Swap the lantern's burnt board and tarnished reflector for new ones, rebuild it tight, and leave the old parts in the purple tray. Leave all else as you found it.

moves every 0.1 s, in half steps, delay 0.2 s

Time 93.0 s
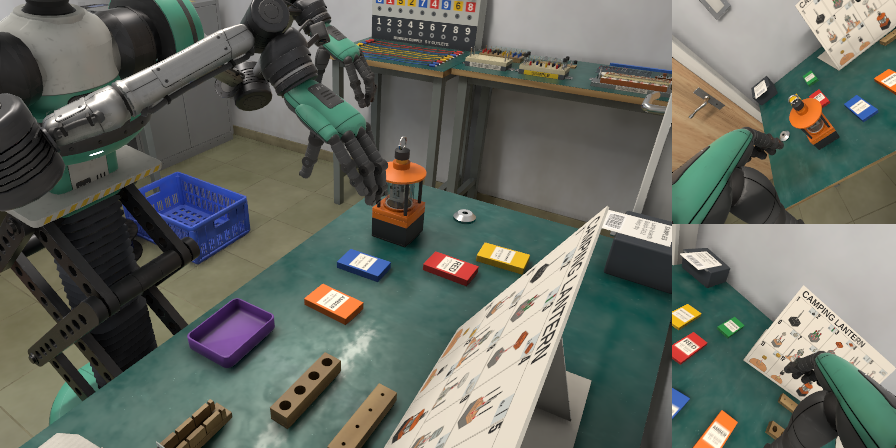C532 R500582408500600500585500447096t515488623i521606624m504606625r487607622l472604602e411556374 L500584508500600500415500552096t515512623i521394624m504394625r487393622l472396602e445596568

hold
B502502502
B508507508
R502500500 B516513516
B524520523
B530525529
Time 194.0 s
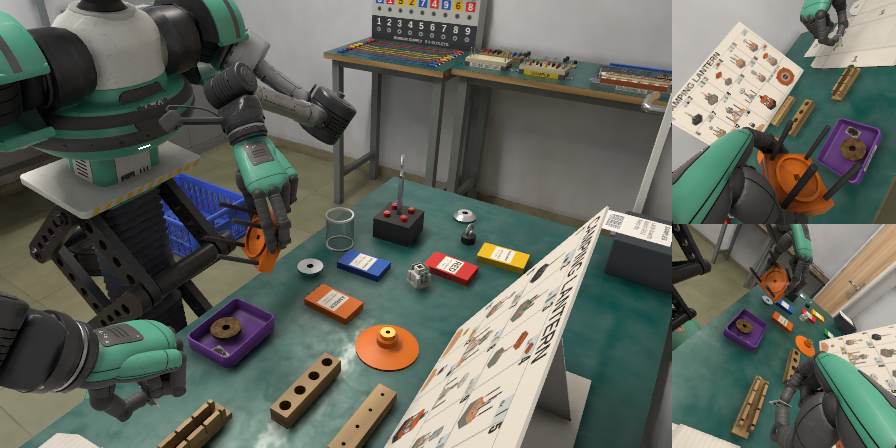C532 R449614343505600506563492577000t518534607i519552608m507545562r490542556l478542551e361562358 L472606423499600497449502586070t515495625i523409627m506409625r490457556l478458551e495594516

L532468590482494533500
R500498500 L534466589482492533500
L534466589482492533500e457482636
L533470586482494531500e446472631
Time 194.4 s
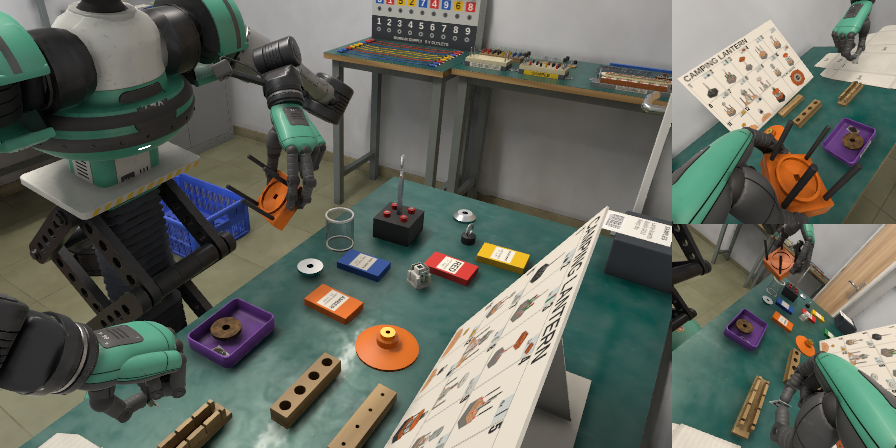C532 R449615343505600506563492577000t518534607i519552608m507545562r490542556l478542551e361562358 L478599439479597484446503584070t515495625i523409627m506409625r490457556l478458551e494594537

L529474583483494529500e439456625
L527478574485494527500e434464603
L525482568486496525500e427506565
L527486568484496525500e418546534
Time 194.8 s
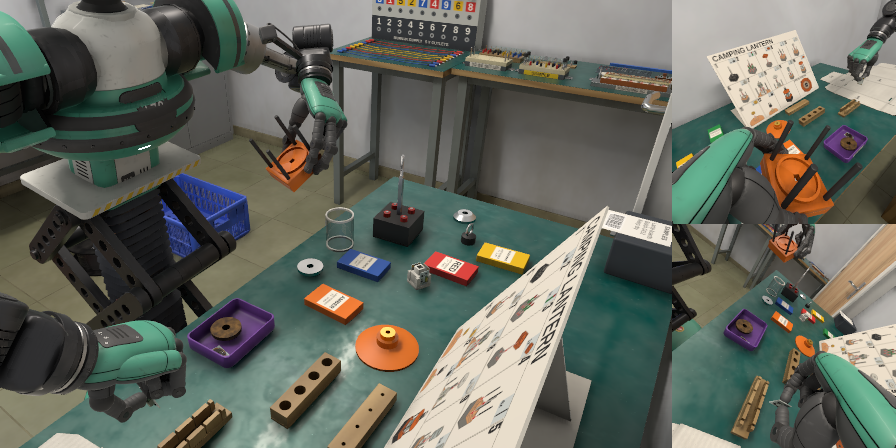C532 R449614343505600506563492577000t518534607i519552608m507545562r490542556l478542551e361562358 L484592458459586469441501580070t514495625i523409627m506409625r490457556l478458551e479586571

L531492577481494526500e406570516
L536494589479492528500e401572501
L537498595478492530500
L533504592478494530500
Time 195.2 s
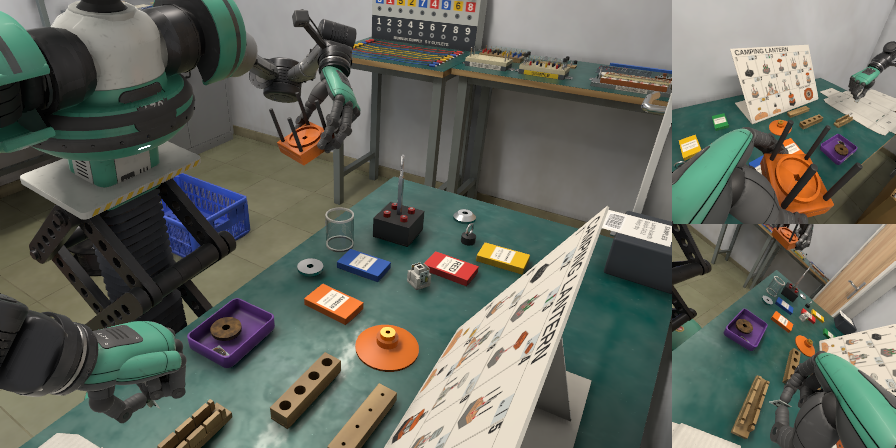C532 R449615343505600506563492577000t518534607i519552608m507545562r490542556l478542551e361562358 L490589474446571455437501578070t514495625i523409627m506409625r490457556l478458551e460598575

L527506576482496524500
L519504556486496517500
L511504531493498511500
hold
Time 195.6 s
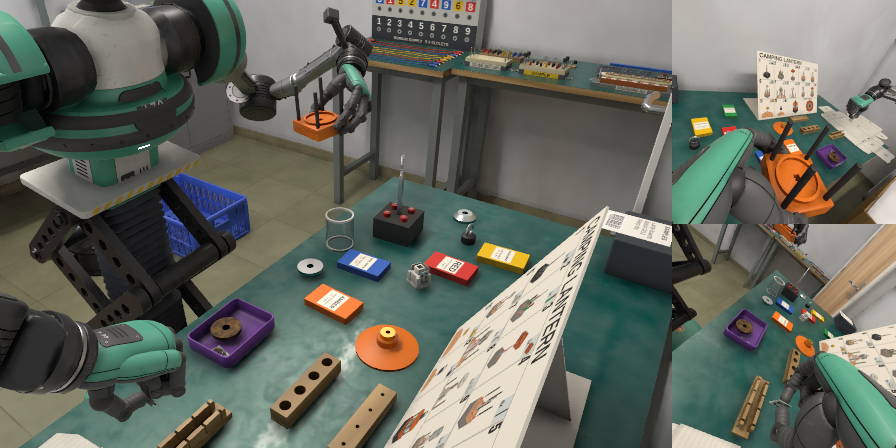C532 R449614343505600506563492577000t518534607i519552608m507545562r490542556l478542551e361562358 L495589490438555444433500575070t514495625i523409627m506409625r490457556l478458551e447605573

hold
hold
hold
B501501502
B506505511
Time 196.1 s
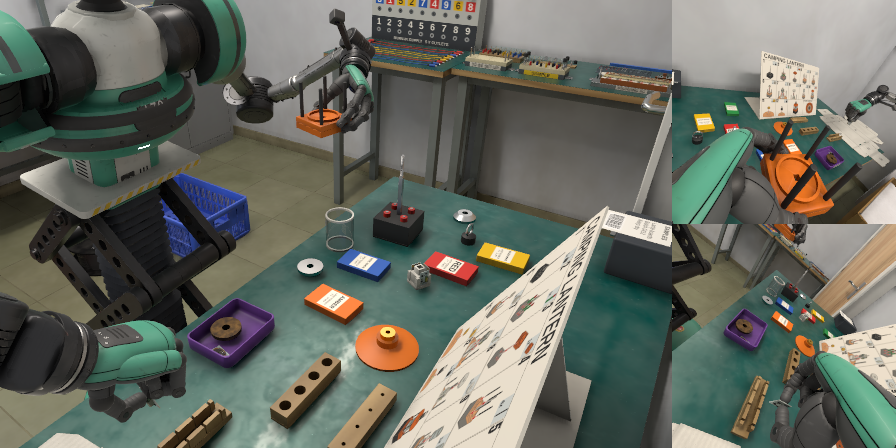C532 R449614343505600506563492577000t518534607i519552608m507545562r490542556l478542551e361562358 L496589491437553444433499575070t514495625i523409627m506409625r490457556l478458551e447606573

B516512527
B525519544
Ri501496498r500501500 B531525555
B532527558
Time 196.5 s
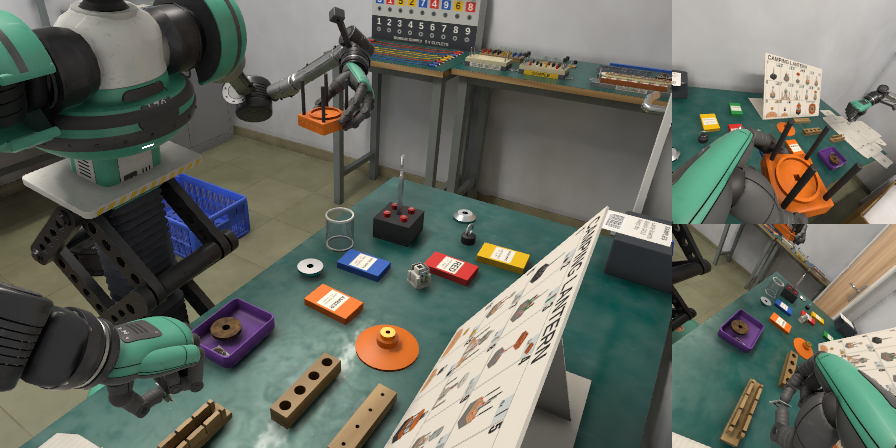C532 R456614345506600506560491579000t518534607i519552608m507545562r490542556l478542551e369562357 L497589495439554442431500572070t514495625i523409627m506409625r490457556l478458551e447606575

B530524553
B523518541
B513511525
hold
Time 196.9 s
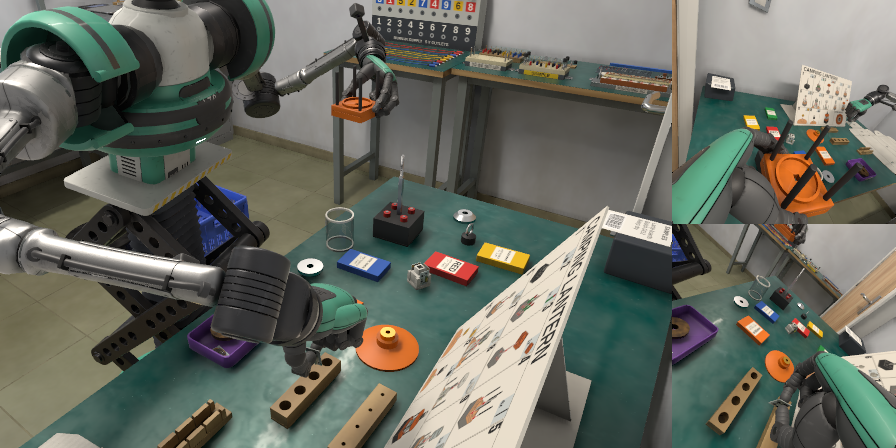C532 R497615360503600507547492588000t518535607i520552608m507545562r490543556l478542551e407562357 L513590515449553432420499560070t514495625i523409627m506409625r490457556l478458551e448606585

hold
hold
hold
hold
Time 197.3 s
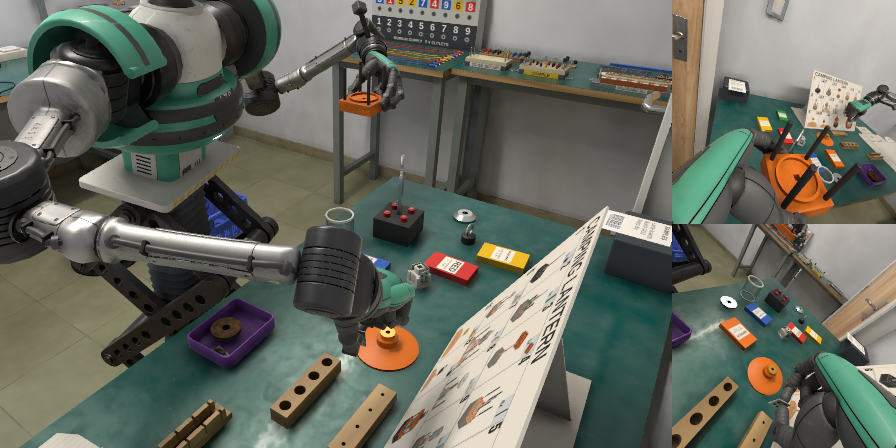C532 R505614365504600507543492590000t518535607i520552608m507545562r490543556l478542551e416562358 L514589520452553430417499556070t514495625i523409627m506409625r490457556l478458551e448606588

hold
hold
hold
hold
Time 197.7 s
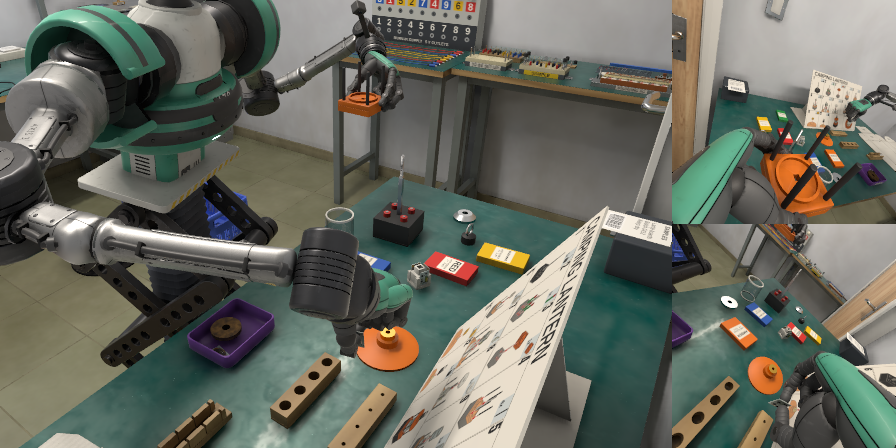C532 R505615365504600507543492590000t518535607i520552608m507545562r490543556l478542551e416562358 L515589520452553430417499556070t514495625i523409627m506409625r490457556l478458551e448606588

hold
R509502523498508500500
R520504546499516498500 Lt502475498m501512499
R528508571497522495500
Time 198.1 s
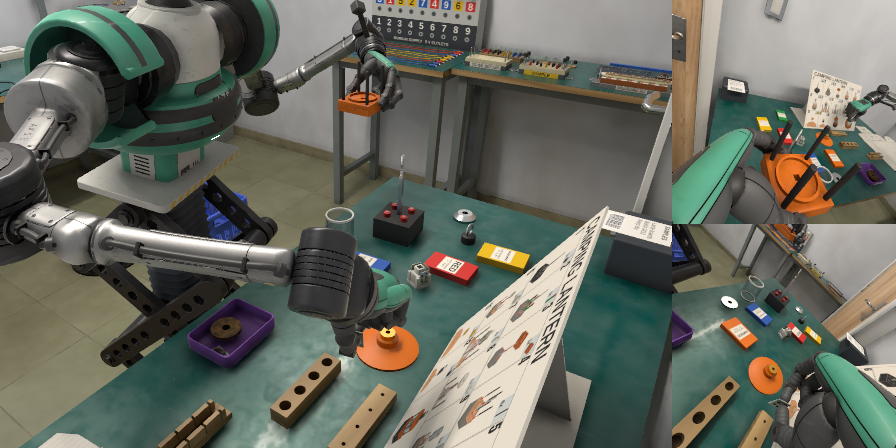C532 R505615365504600507543492590000t518535607i520552608m507545562r490543556l478542551e416562358 L515589520452553430417499556070t514495625i523409627m506409625r490457556l478458551e448606588

R533510584495528495500
R537512593495532495500
R539510596495532495500
R539510596495532495500
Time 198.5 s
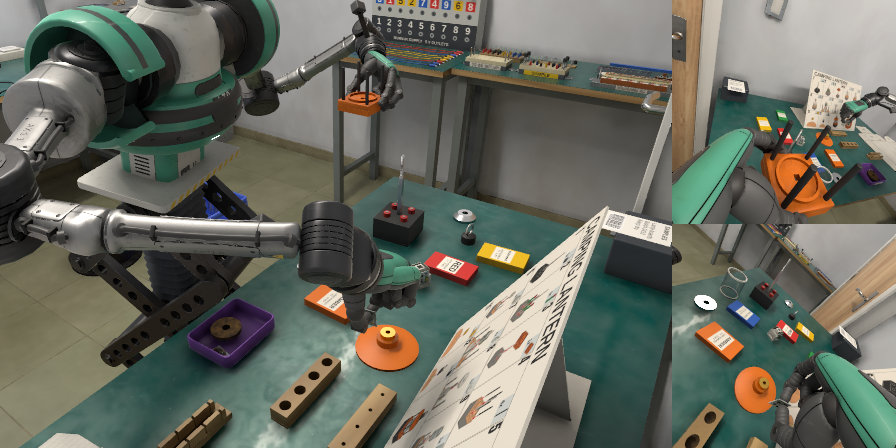C532 R512617380507600503558494581000t518535607i520552608m507545562r490543556l478542551e414562358 L515589520452553430417499556070t514495625i523409627m506409625r490457556l478458551e448606588

R541510596496532493500e530504503
R541512596496532493500e540502504
R539510596496530493500
R539512596495530495500
